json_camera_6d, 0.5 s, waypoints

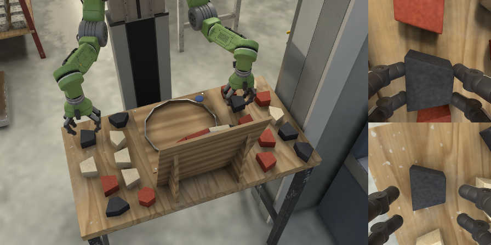R -363 17 1383, 0 64 77, 99 -12 10, 63, tips 18 -40 147, 18 39 147, -18 39 147, -18 -39 147. L 216 -89 1507, 0 64 77, 98 -15 12, 47, tips 18 31 146, 18 -32 146, -18 -31 146, -18 31 146. Base. Camera 1161, 0 -64 -77
{"right": {"position": [-0.363, 0.017, 1.383], "rotation": [-0.157, -0.760, 0.631, 0.988, -0.124, 0.097], "gripper": 0.063, "thumb": [0.018, -0.040, 0.147], "index": [0.018, 0.039, 0.147], "middle": [-0.018, 0.039, 0.147], "ring": [-0.018, -0.039, 0.147]}, "left": {"position": [0.216, -0.089, 1.507], "rotation": [-0.192, -0.756, 0.625, 0.981, -0.149, 0.122], "gripper": 0.047, "thumb": [0.018, 0.031, 0.146], "index": [0.018, -0.032, 0.146], "middle": [-0.018, -0.031, 0.146], "ring": [-0.018, 0.031, 0.146]}, "base": [0.000, 0.000, 0.000]}

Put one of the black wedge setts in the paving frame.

{"right": {"position": [-0.363, 0.017, 1.384], "rotation": [-0.157, -0.760, 0.630, 0.988, -0.124, 0.097], "gripper": 0.063, "thumb": [0.018, -0.040, 0.147], "index": [0.018, 0.039, 0.147], "middle": [-0.018, 0.039, 0.147], "ring": [-0.018, -0.040, 0.147]}, "left": {"position": [0.138, -0.113, 1.483], "rotation": [0.350, -0.722, 0.597, 0.937, 0.269, -0.225], "gripper": 0.032, "thumb": [0.018, 0.012, 0.141], "index": [0.018, -0.002, 0.136], "middle": [-0.018, -0.002, 0.136], "ring": [-0.018, 0.001, 0.136]}, "base": [0.000, 0.000, 0.000]}
